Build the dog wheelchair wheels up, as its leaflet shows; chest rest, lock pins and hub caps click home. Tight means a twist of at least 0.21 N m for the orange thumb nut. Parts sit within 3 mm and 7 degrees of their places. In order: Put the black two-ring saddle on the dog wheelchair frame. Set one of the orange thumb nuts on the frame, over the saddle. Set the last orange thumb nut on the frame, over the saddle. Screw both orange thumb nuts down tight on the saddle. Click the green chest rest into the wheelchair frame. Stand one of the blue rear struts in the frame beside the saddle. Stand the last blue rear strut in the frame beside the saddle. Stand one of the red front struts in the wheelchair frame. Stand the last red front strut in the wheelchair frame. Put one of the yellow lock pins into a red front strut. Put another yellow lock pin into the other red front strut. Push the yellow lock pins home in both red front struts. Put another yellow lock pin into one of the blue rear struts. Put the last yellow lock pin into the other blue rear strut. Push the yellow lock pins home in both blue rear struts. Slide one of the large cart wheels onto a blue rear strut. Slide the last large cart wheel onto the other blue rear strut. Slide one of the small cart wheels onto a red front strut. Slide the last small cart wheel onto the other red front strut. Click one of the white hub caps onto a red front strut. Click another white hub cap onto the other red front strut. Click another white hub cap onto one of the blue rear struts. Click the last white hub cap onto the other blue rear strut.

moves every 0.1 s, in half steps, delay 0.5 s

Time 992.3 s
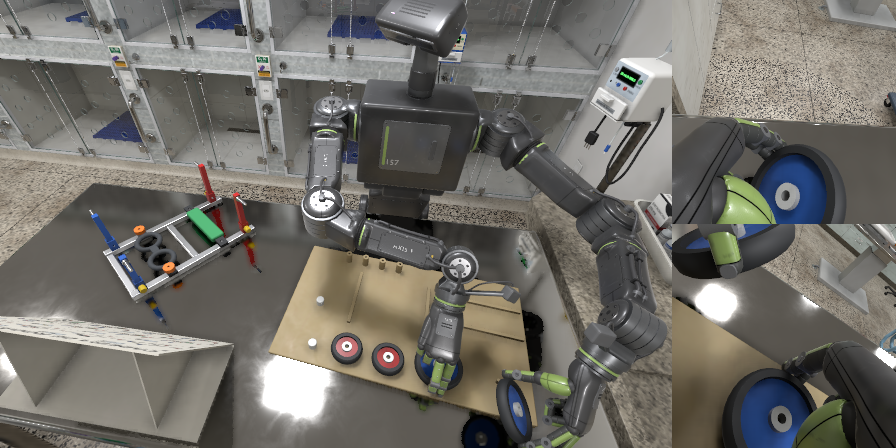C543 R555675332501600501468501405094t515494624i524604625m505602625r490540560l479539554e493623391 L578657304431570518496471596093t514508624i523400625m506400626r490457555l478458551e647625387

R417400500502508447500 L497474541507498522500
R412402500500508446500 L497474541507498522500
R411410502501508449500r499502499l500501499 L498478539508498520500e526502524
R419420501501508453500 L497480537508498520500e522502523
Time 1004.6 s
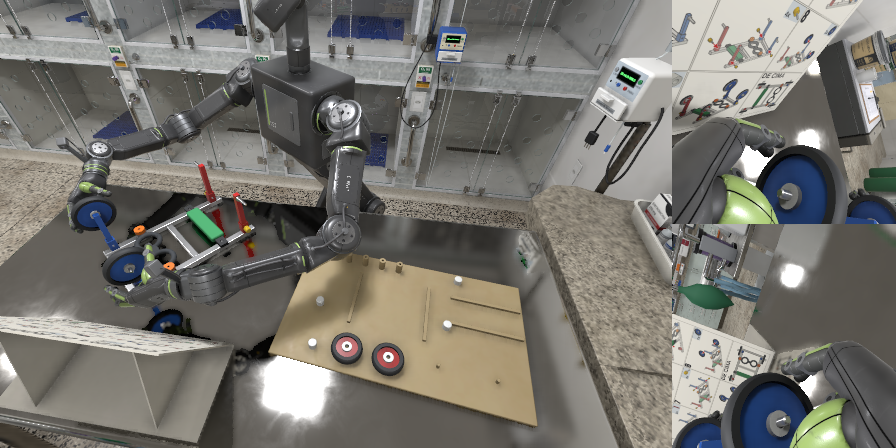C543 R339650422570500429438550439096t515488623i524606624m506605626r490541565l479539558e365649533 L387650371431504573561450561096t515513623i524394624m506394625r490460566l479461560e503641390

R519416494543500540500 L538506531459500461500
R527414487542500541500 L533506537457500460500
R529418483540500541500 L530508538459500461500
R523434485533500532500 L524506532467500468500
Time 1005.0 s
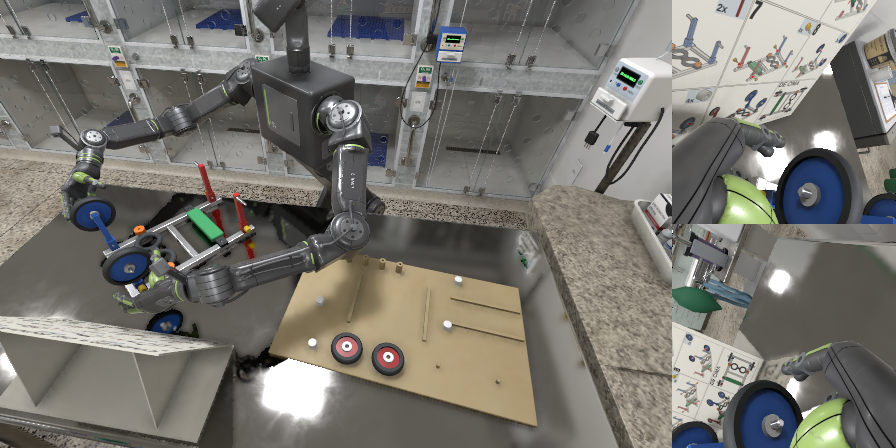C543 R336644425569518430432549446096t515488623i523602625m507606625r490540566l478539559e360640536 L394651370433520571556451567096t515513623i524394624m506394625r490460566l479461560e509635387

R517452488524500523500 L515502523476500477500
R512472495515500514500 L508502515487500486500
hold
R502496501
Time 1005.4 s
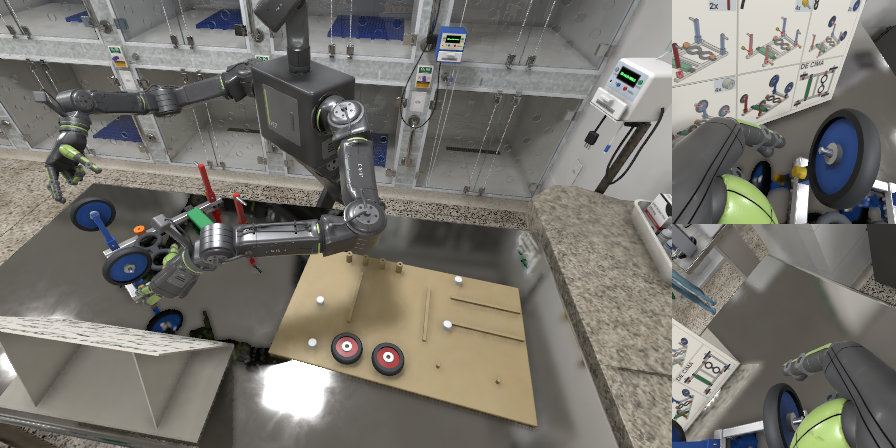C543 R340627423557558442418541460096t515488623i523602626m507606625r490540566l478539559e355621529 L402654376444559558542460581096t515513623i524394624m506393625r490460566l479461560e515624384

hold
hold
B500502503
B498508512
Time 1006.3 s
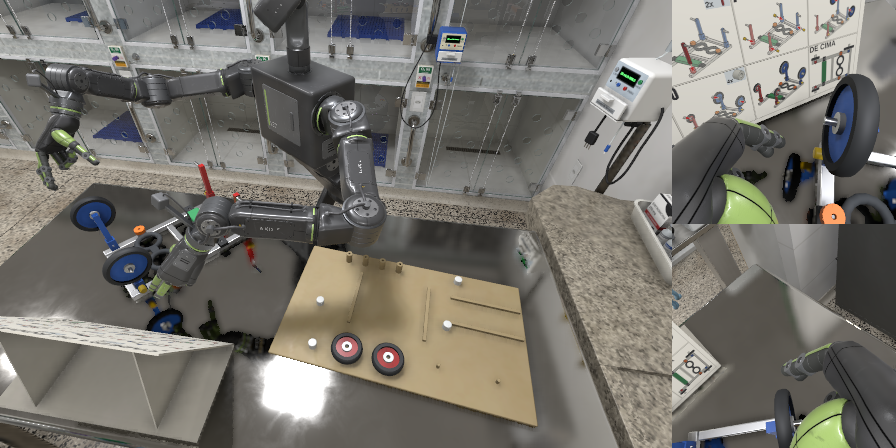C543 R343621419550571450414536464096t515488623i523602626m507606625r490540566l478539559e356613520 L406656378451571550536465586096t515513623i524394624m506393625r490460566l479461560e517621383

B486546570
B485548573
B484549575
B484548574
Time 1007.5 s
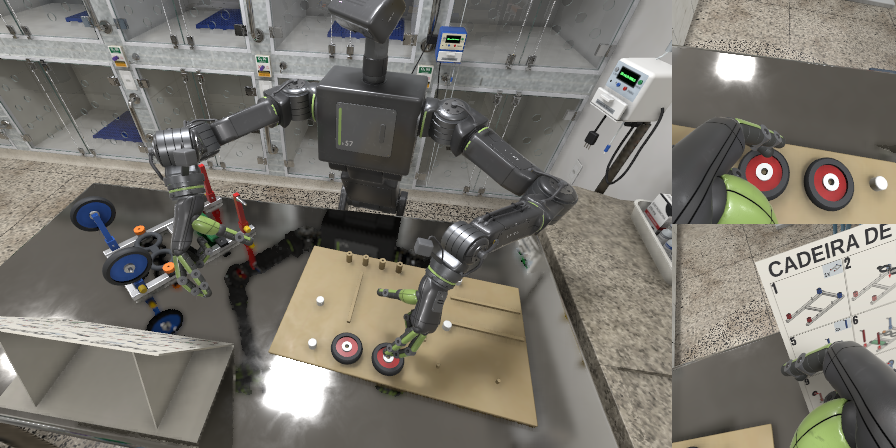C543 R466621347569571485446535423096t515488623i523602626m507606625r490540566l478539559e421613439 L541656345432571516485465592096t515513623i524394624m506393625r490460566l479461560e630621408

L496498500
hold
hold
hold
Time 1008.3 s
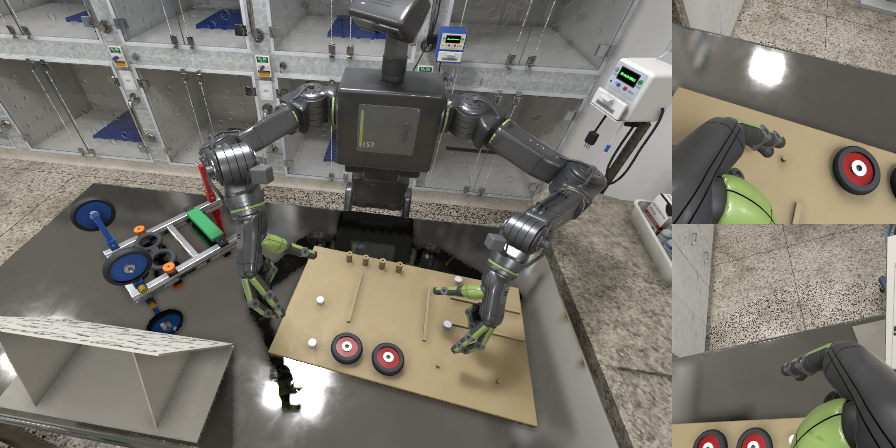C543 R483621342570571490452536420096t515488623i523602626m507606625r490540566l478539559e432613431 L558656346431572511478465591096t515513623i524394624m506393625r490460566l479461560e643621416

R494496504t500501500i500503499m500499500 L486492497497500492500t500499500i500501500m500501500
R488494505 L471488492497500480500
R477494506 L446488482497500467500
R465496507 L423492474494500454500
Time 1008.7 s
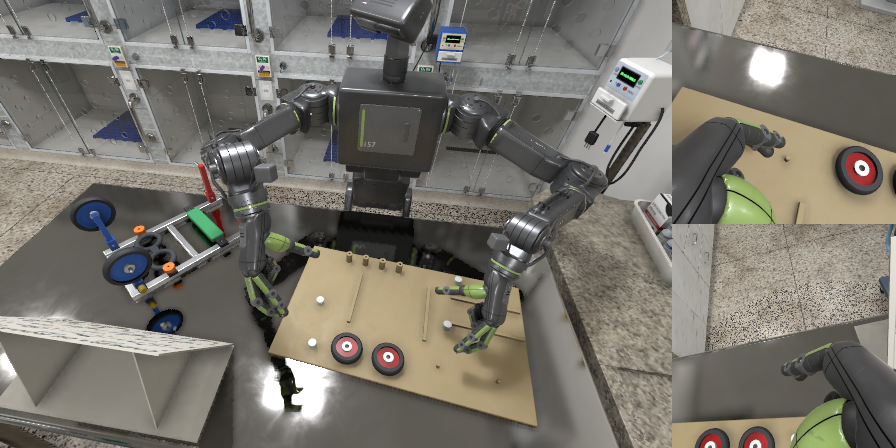C543 R483621342570571490452535420096t515488623i523602626m507606625r490540566l478539559e433613431 L558656346431572511478465591096t515513623i524394624m506393625r490460566l479461560e643621416

R460500509 L408496469491500446500
R460500509 L405504470491500444500
R462500508 L413516473490500445500e344466459
R469498509 L424524477491500448500
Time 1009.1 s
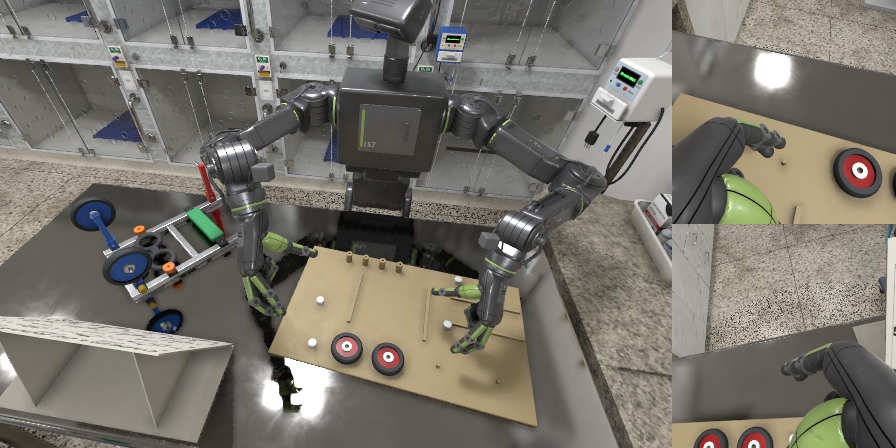C543 R482621343570571490452535420096t515488623i523603625m507606625r490540566l478539559e431613432 L555655344439578510475469591096t515512623i524395624m506394625r490460566l479461560e635619409

R478498509 L450524484493500461500
R487498507 L472520493495500475500
R498498504 L490512497
L500504500497500496500
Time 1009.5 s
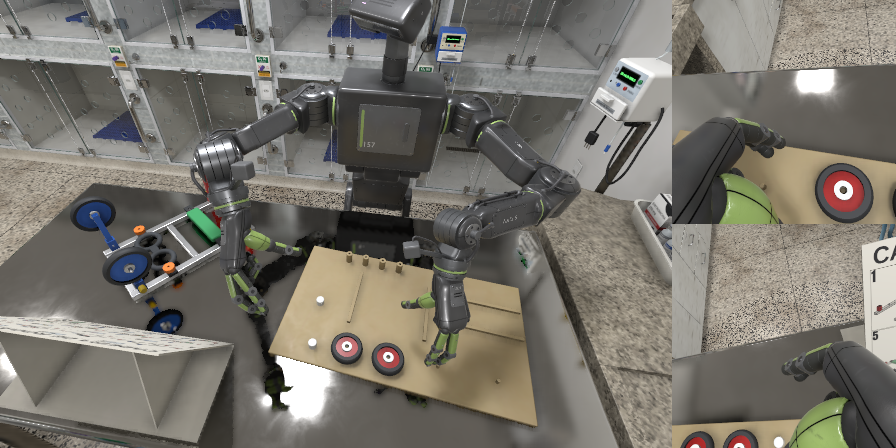C543 R472621344570571490452536420096t515488623i523603625m507606625r490540566l478539559e428613435 L534657336478598504465488593096t515512623i524395624m506394625r490460566l479461560e604611397

L504498502
hold
hold
hold
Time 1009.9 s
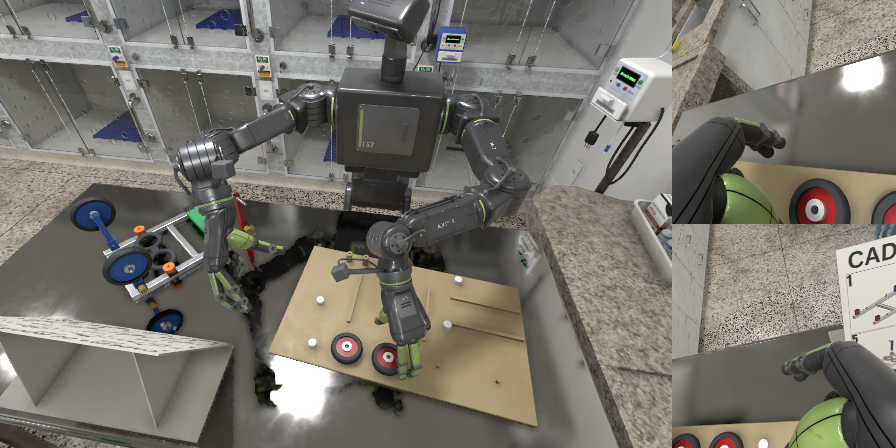C543 R468621345570571490452536420096t515488623i523603625m507606625r490540566l478539559e427613436 L527661334499600501464499593096t515512623i524395624m506394625r490460566l479461560e586610396

L504500502
hold
hold
hold
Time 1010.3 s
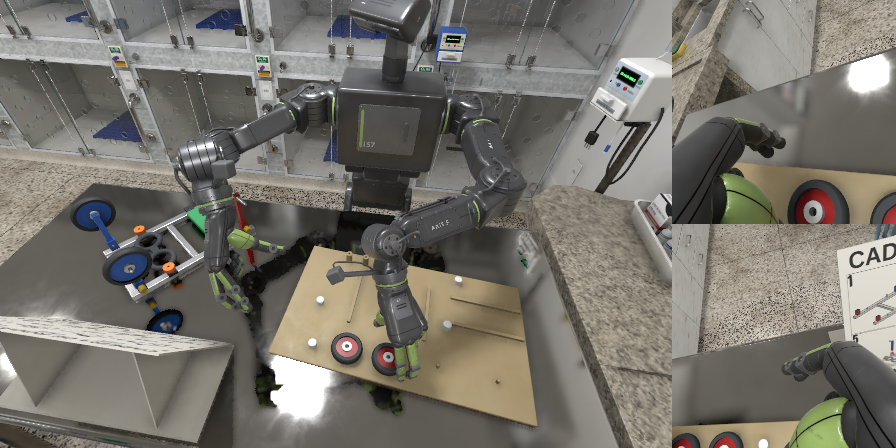C543 R468621345570571490452536420096t515488623i523603625m507606625r490540566l478539559e427613436 L527661333500600500464500593096t515512623i524395624m506394625r490460566l479461560e586610396

hold
L504510505t500492501i500509501m500511500
L505526507
L507538508i500507501m500505500
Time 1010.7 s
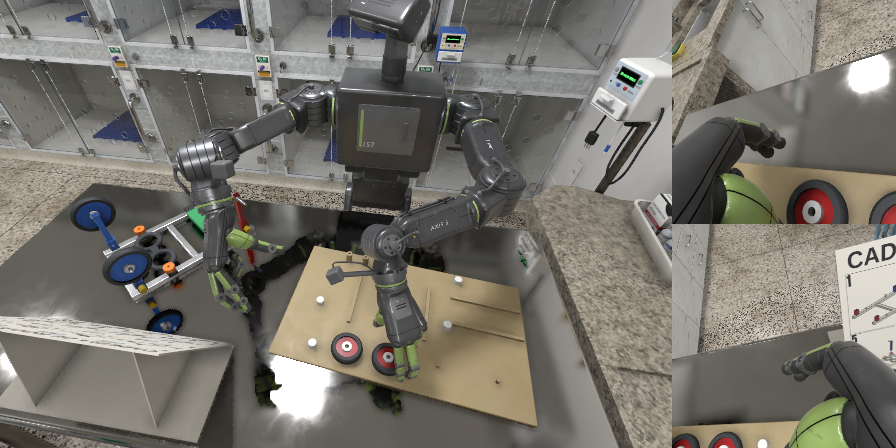C543 R468621345570571490452536420096t515488623i523603625m507606625r490540566l478539559e427613436 L527662333500600500464500593096t515512623i524395624m506394625r490460566l479461560e586611396

L507544508500498500500t500497501i500503500m500502500
L506538505
L503530504t500503500m501500500
L502518501t500499500i500503501m500503500l500500499
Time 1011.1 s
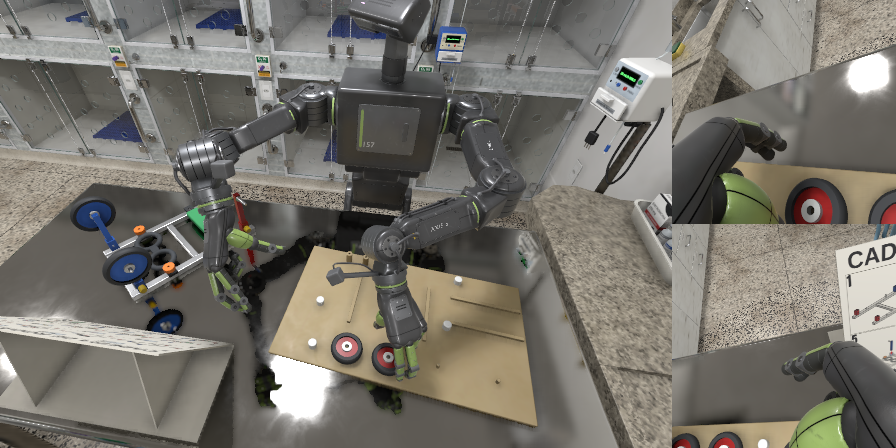C543 R468621345570571490452536420096t515488623i523603625m507606625r490540566l478539559e427613436 L527666334500600500464500593086t515505624i524403625m506404625r490460566l479461560e586612396

L504512502t500498499i500500501m500501500l500499500
L503506504t500498499i500499500l500499500
Lt500499499l500500501
Lt500496501i500502500m500503500l500501500
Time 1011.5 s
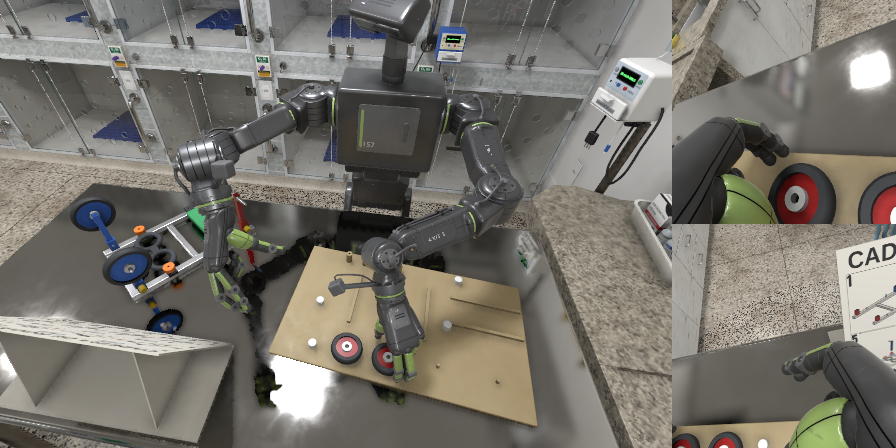C543 R468621345570571490452536420096t515488623i523603625m507606625r490540566l478539559e427613436 L528674335500600500463500593085t515505625i524406625m506405625r490460566l479461560e586617397

Lt500499500i500500499m500499500
Li500499500m500499500
Li500499500
L504496502
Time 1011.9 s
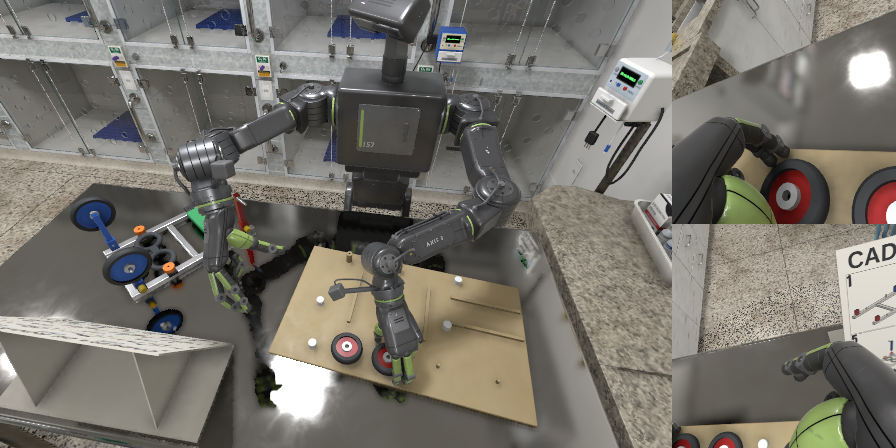C543 R468621345570571490452536420096t515488623i523603625m507606625r490540566l478539559e427613436 L528675335500600500463500593080t515501624i524406626m506406625r490460566l479461560e586618397

hold
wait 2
Lt500495500i500505500m500505500
L502498501500502500500
Lt500495500i500504500m500505500
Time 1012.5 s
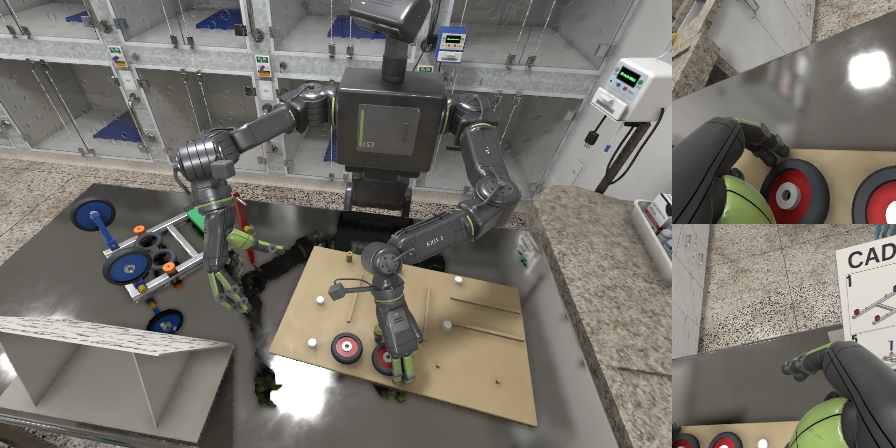C543 R468621345570571490452536420096t515488623i523603625m507606625r490540566l478539559e427613436 L528675335500600500463500593080t515501624i524406625m506406625r490460566l478461560e586618397

Lt500495500i500505500m500505500
Lt500495500m500505500
Lt500495500i500505500m500505500
Lt500497500i500501500m500501500
Lt500488500i500505500m500505499r500499498l501499498
R505498503499500502500 L504496502t501479499i499509500m500509499r500500497
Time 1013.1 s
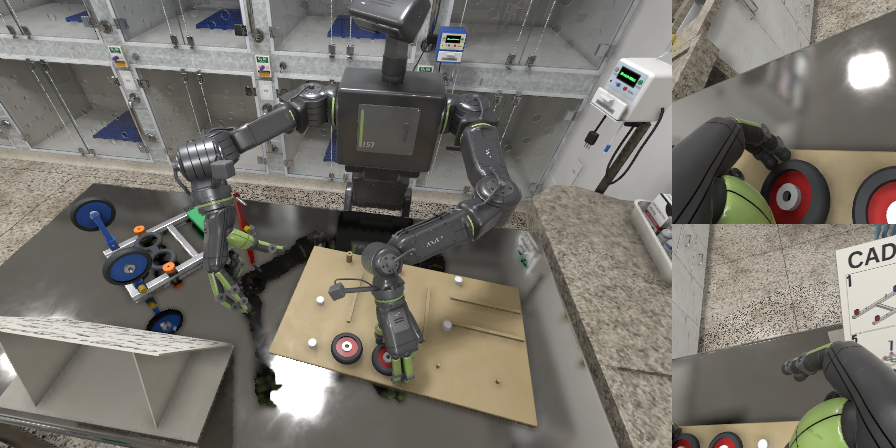C543 R468621345570571490452536420096t515488623i523603625m507606625r490540566l478539559e427613436 L528675335500600500464500593069t515496624i524411625m506411625r490460566l478461560e586618397

R518504500501500507500 L504490502t501477498i499511500m500510498r500500497l501500497
R535512498502500514500 L505480503500500504500t501477497i499512499m500512498r500500497l500500497e504488497
R559528494504500527500 L513468500502500514500r500500497e529484497
R579544491506500537500 L526460498503500524500r500500497l500499498e551490497
R590560490506500541500 L541458494506500537500m500511498r500500497l501499498e581498503
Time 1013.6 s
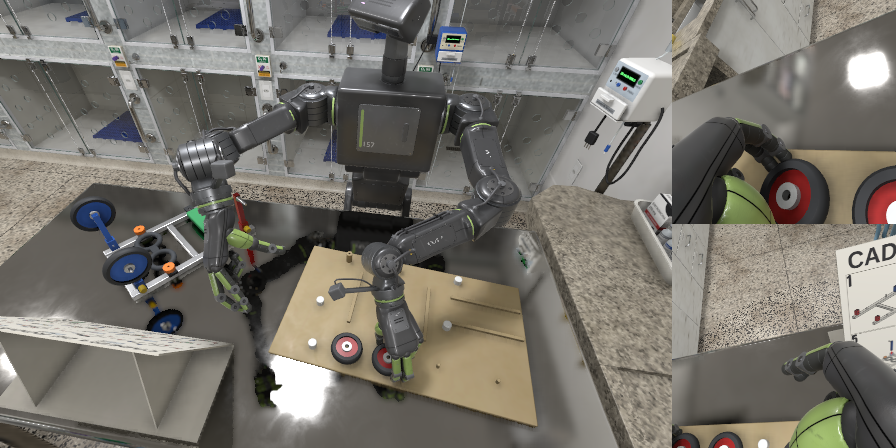C543 R468621345570571490452535420096t515488623i523603625m507606625r490540566l478539559e427613436 L528675335500600500464500593063t515492625i524414625m506414625r490460564l479461558e586618397

R590568490506500546500 L554456491507500548500e602506511
R583578491506500546500 L562462493509500554500r500499498l500499498e608516521
R576582492506500546500 L564468492509500554500e600522528
R566584493507502544500 L561472491508500551500e587524533
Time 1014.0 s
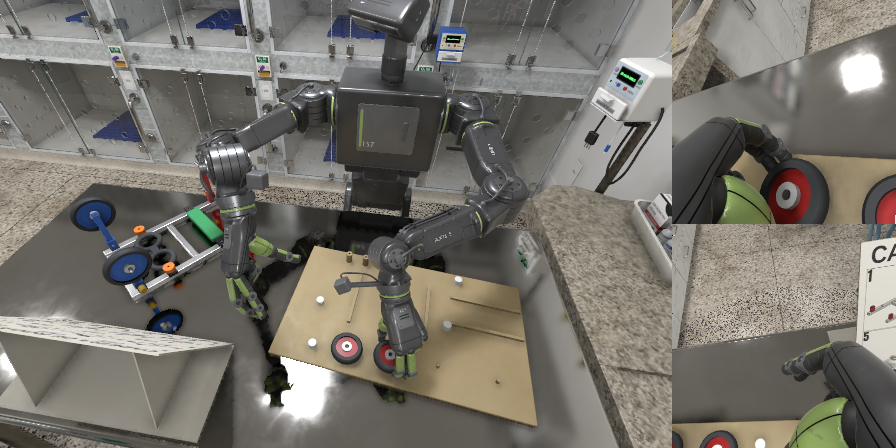C543 R479629343555583492446529421096t515488623i523603625m507606625r490540566l478539559e433612430 L530670334491600501464495593062t515492624i524414625m506415625r490460560l479460555e594616396

R556580495505502538500 L556476492507500548500r499499499l500499499e571522532
R537564498503500529500 L543482495504500536500e548518525
R520542501503500520500 L529488497503500524500
R504518502502500510500 L511492501t502478498r500499499l500500499
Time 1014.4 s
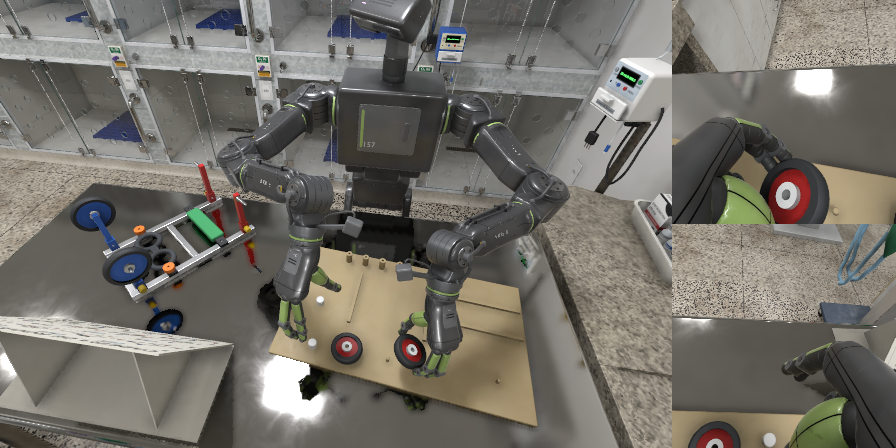C543 R497649341520598497439510422096t515488623i523603625m507606625r490540566l478539559e450612420 L543660332450586508471475592062t515492624i524414625m506415625r490459558l479459552e617618401

L501496503501500503500
hold
R498498504
hold
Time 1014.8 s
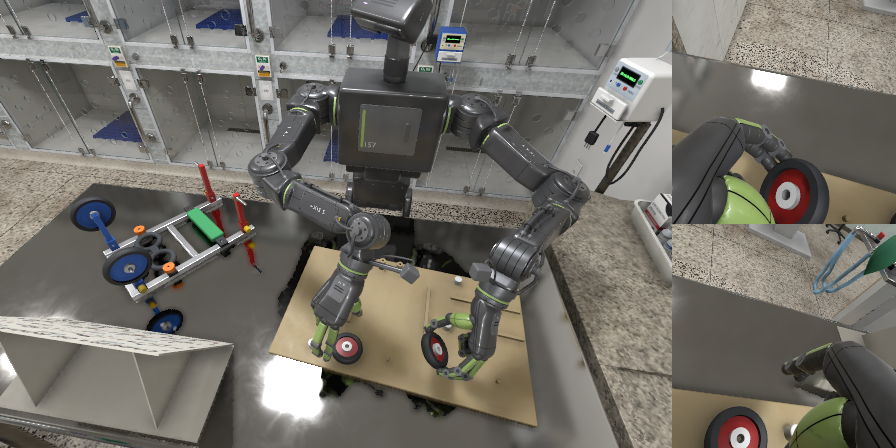C543 R504661340501600500437501422096t515488623i523603625m507606625r490540566l478539559e465615415 L550657330431572511478465591062t515492624i524414625m506415625r490458557l478458552e629622407

hold
L498498504
L495500504
hold
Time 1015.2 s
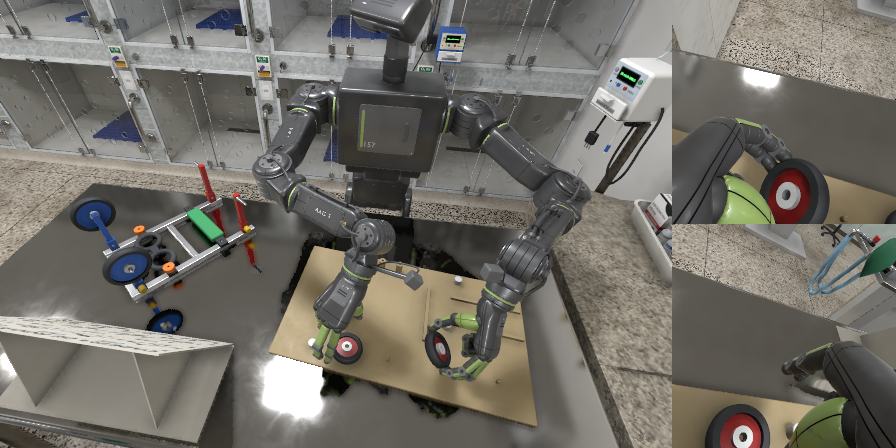C543 R504662340499600500437500422096t515488623i523603625m507606625r490540566l478539559e465616415 L551657330430571511479465591062t515492624i524414625m506415625r490458556l478458551e629622407

hold
hold
R503510504t500508501i500491500m500489500
R508526506498500499500
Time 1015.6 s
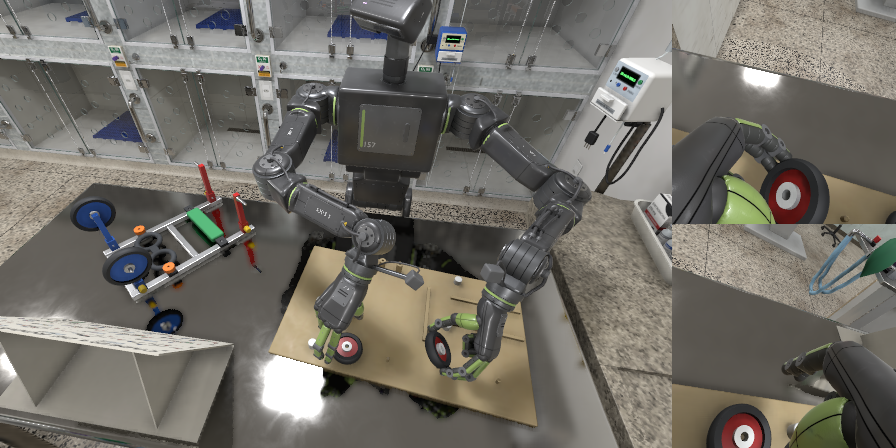C543 R504662340499600500437500422096t515488623i523603625m507606625r490540566l478539559e465616415 L550657331430571511478465591062t515492624i524414625m506415625r490458556l478458551e629622407

R510538507t500506501i501497499m500494500
R510544507i501499500m500498501
R506540505i500499500m500499500
R502530505t500498499i500499500m499500500
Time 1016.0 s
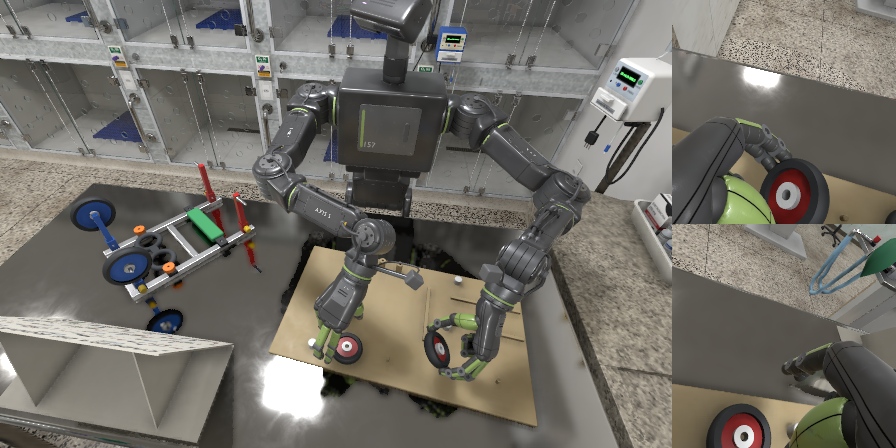C543 R504662340500600500437500422096t515490623i523601626m507602625r490540566l478539559e466616415 L550657331430571511478465591062t515492624i524414625m506415625r490458556l478458551e629622407

R500520504t500502501i500496501m500496500r500500499e504506500
R498514504t500503500i500499500m500499500r500499500
Rt500507501i500497500m500497500r500500499
Rt500514501i499494501m500494500r500500497l501501498
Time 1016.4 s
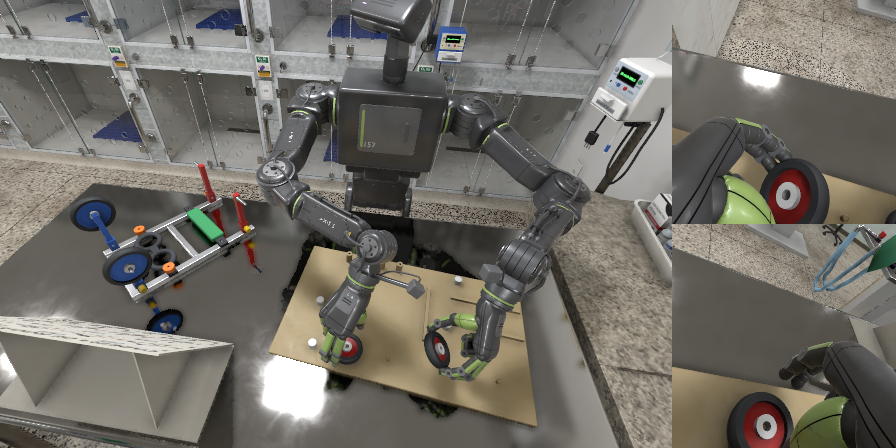C543 R507672341500600500437500422083t515497625i524595625m507595625r490540566l478539559e467621415 L550657331430571511478465591062t515492624i524414625m506415625r490458556l478458551e629622407

R499498502t501520500i499491500m500490499
Rt500495498i500504499m500504500r500500501l500500501
Rt500490498i501504499m500499500
R496498503t500499500i500499500m500495500r500500501l500500501
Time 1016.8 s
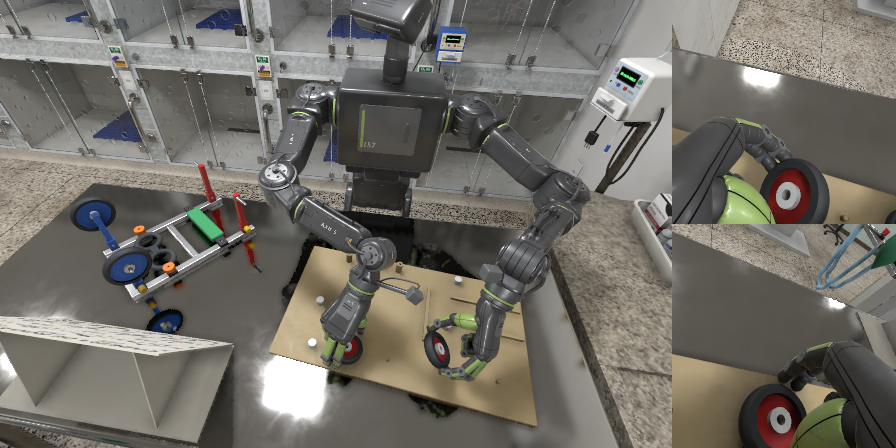C543 R507675341500600500437500422077t515500625i524592626m506593625r490540566l478539559e467622415 L550657331430571511478465591062t515492624i524414625m506415625r490458556l478458551e629623407

R496498503501500498500t501515501i500490501m500487499r500500497l501500497
Rt501522500i499488500m500487498l501500497
Rr500500497 L498496504
Rt500519498i499492499m500488498r500500497l500500498
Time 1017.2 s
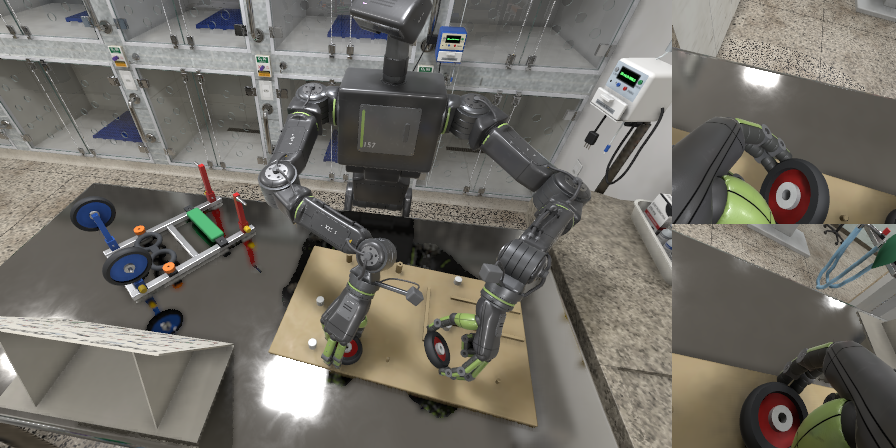C543 R507675341500600500437500422075t515501625i524592625m506589625r490540565l479539559e467622415 L550657331430571511478465591062t515492624i524414625m506415625r490458556l478458551e629623407

Rl500500498
Rm500488498r500500497l500501498
Rr500501497l501501498
hold
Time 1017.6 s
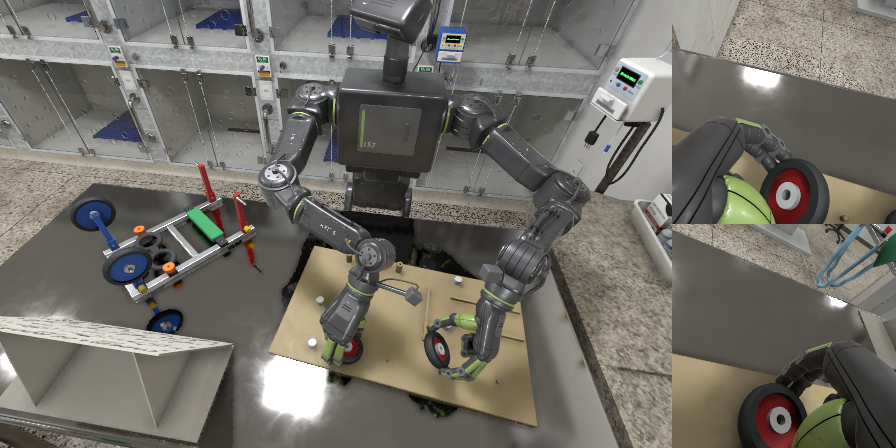C543 R507676341501600500437501422064t516506625i523585626m506585625r490540562l479539556e467623415 L550657331430571511478465591062t515492624i524414625m506415625r490458556l478458551e629623407

Rr500501498l500501498
R498496504
R497496505
Ri500493500r499501499l500501499
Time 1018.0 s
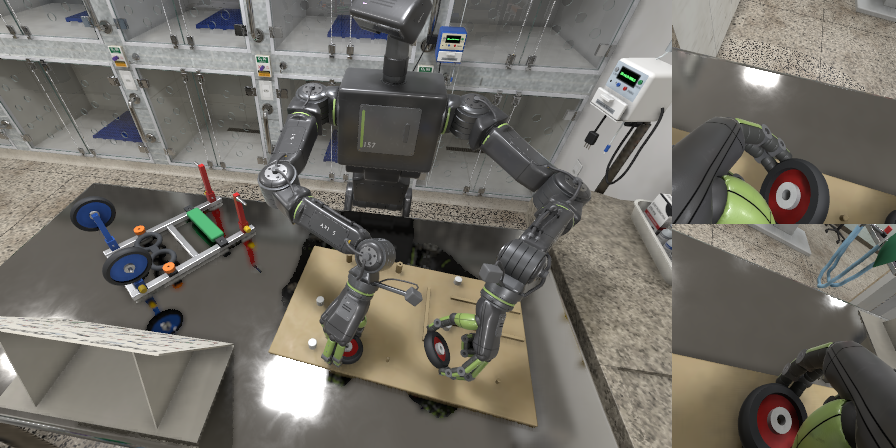C543 R507676341500600500437500422063t515506625i523585625m506584625r490540559l479540554e467623415 L550657331430571511478465591062t515492624i524414625m506415625r490458556l478458551e629622407

R496498503
hold
Rr500502499
R498492504498500499500 L501496503499500502500
R498484504499500497500 L506494501500500504500t503477498r500499500
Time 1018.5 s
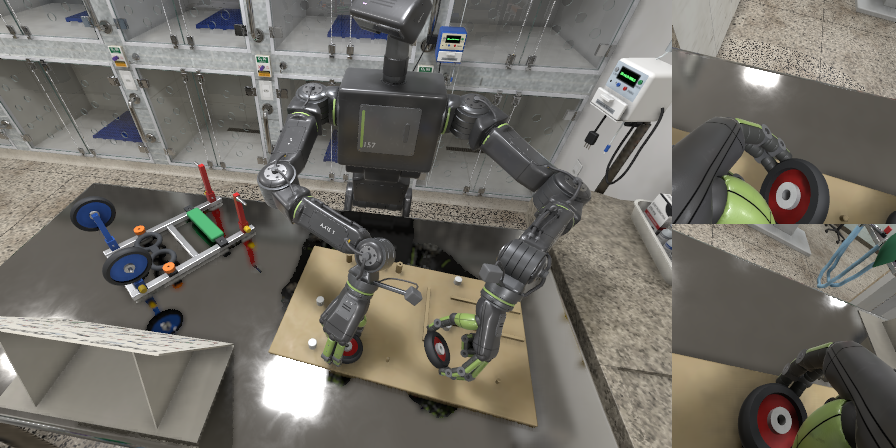C543 R506675341501600500437500422063t515506625i524585625m506584625r490542556l478542551e467623415 L550657331430571511478465591062t515492624i524414625m506415625r490458556l478458551e629622407

R494466499498500490500 L513492500502500510500
R485444495497500480500 L523492498503500515500
R474424489496500469500 L530494498503500520500
R463410481493500456500e440476517 L530494498503500521500
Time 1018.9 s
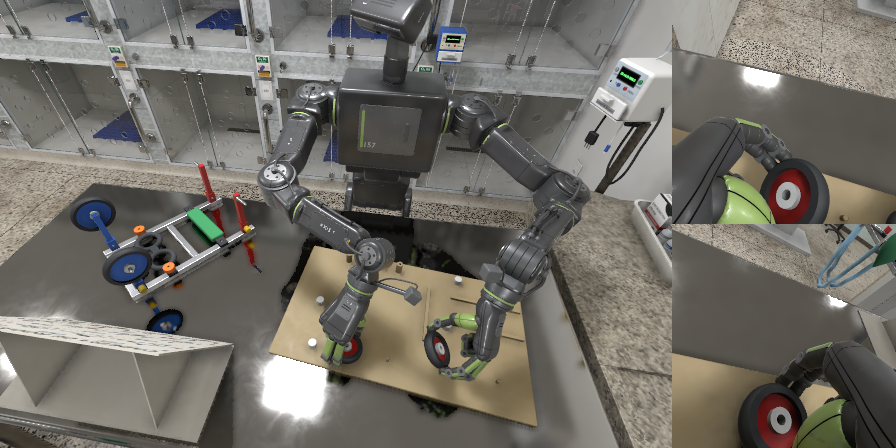C543 R506675341501600500437500422063t515506625i524585625m506584625r490543556l478542551e466623416 L551657331430570511479465591062t515492624i524414625m506415625r490458556l478458551e630623407

R453402474491500451500e437474522 L533496497502500523500
R446404470491500448500 L533494497502500523500
R443410466491498446500 L535498498504500522500
R446416466492498449500 L530498498503500521500t500477498
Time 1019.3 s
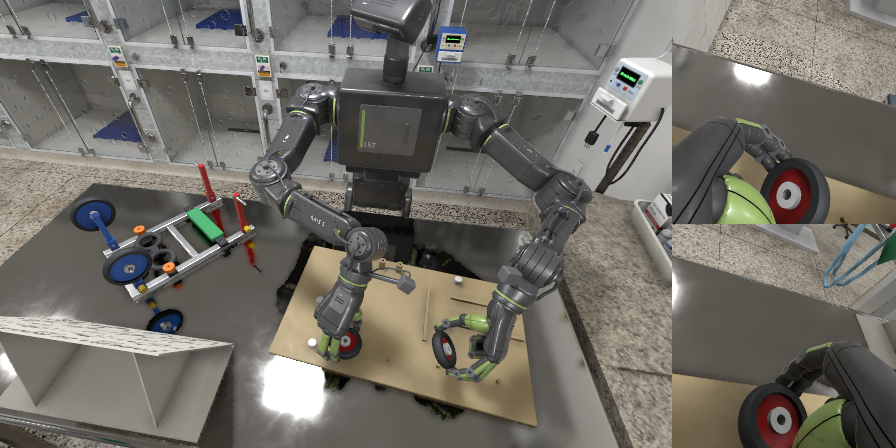C543 R504664339515599498438508422063t515506625i524585625m506584625r490543556l478542551e459619417 L555656330423562512483461590062t517492624i524414625m506415625r490457556l478458551e633625409

R454430472494500459500 L526498498503500517500
R467452481495500470500 L519498498503500513500
R480472490496500482500 L511498501501500507500
hold
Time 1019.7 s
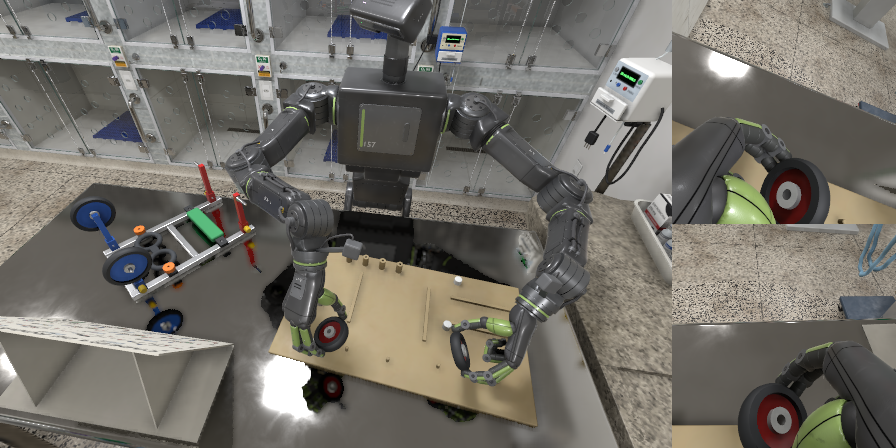C543 R495643332551585492445526421063t515506625i524585625m506584625r490543556l478542551e447615421 L562655328413548513490456589062t517492624i524414625m506415625r490457556l478458551e637628413

hold
hold
hold
hold
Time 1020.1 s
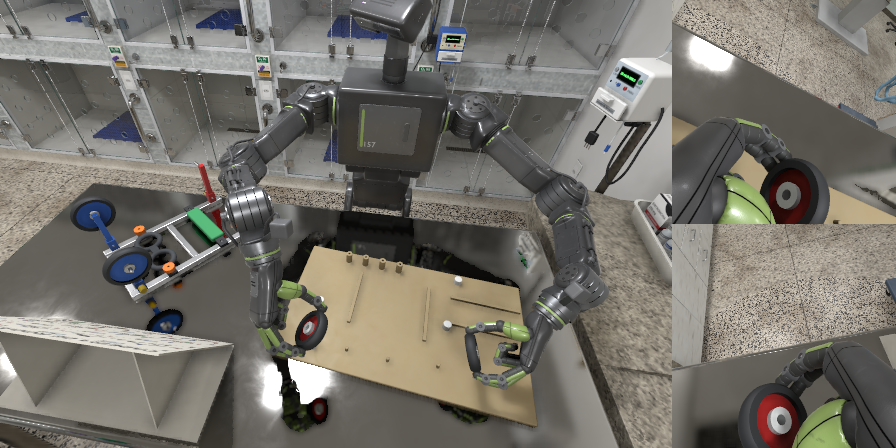C543 R488632326570570490453536419063t515506625i524585625m506584625r490543556l478542551e445614422 L567655328409538514494454589062t515492624i524414625m506415625r490457556l478458551e638631415

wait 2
B498499497
B493495488
B485490476
B476484463
R492494512 B469480451
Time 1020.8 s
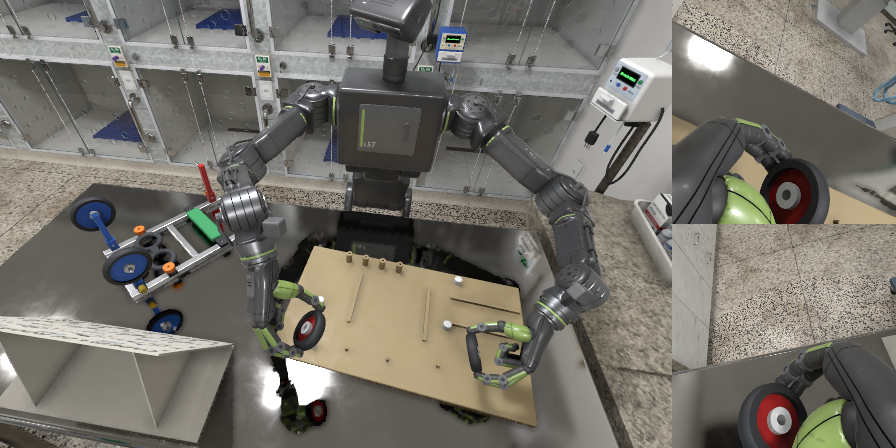C543 R488632326570570489453535419063t515506625i524585625m506584625r490543556l478542551e445614422 L567655328409538514494454589062t515492624i524414625m506415625r490457556l478458551e638631415

B463476442
B458474435
B454472430
B452471426
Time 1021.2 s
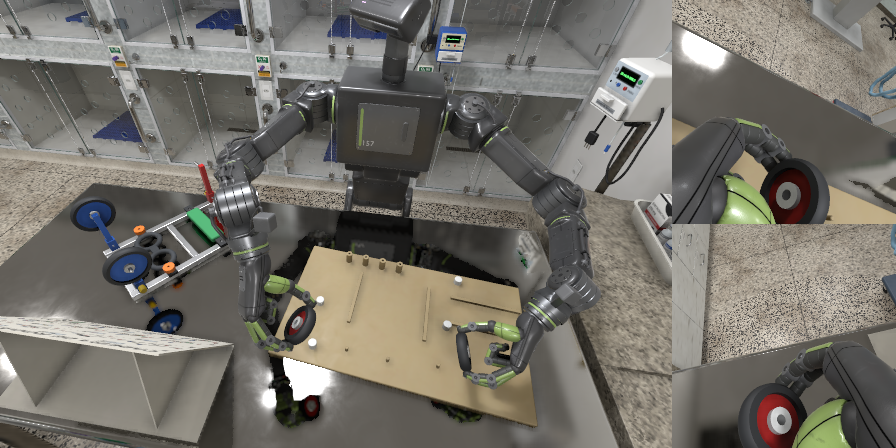C543 R474632336569571485447536423063t515506625i524585625m506584625r490543556l478542551e437615436 L553655332410538521501454589062t515492624i524414625m506415625r490457556l478458551e630631415

B452471425
B452472427
B455473431
B460475437
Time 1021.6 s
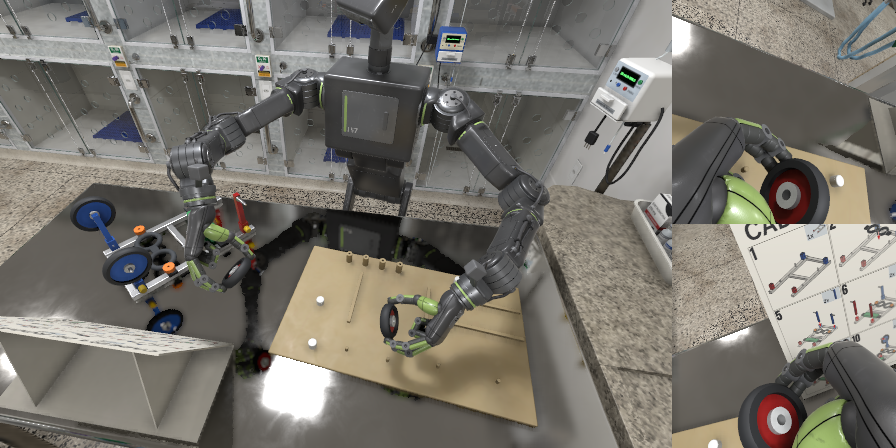C543 R436632373565570471433536435063t515506625i524585625m506584625r490543556l478542551e420614477 L513655353416538538518454587062t515492624i524414625m506415625r490457556l478458551e605631419

B465478445
B471481455
B479486466
B487492479
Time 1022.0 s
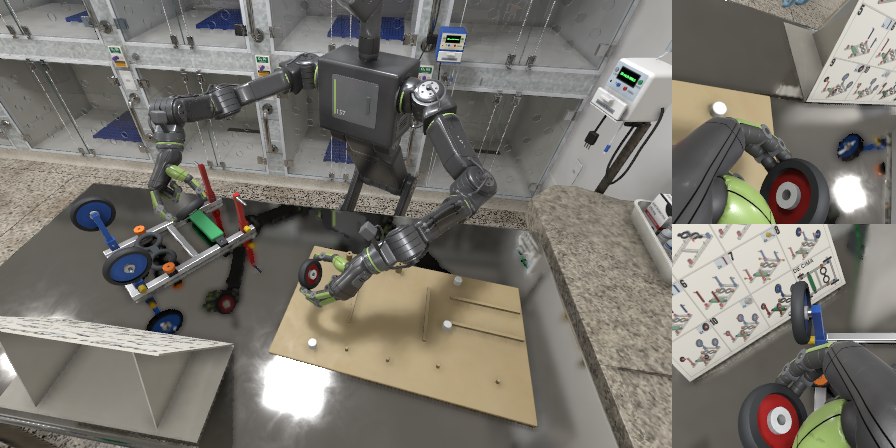C543 R407632416558570459422536449063t515506625i524585625m506584625r490543556l478542551e411614527 L478654382425539553535454582062t515492624i524414625m506415625r490457556l478458551e578631429

hold
hold
hold
hold
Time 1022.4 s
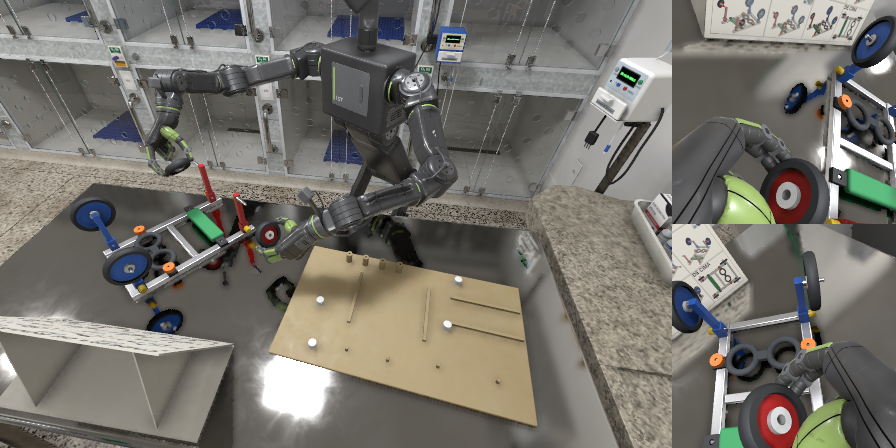C543 R390632454551570450415535462063t515506625i524585625m506584625r490543556l478542551e412614558 L455654409434539565547454575062t515492624i524414625m506415625r490457556l478458551e562631439

L503492508
hold
hold
hold
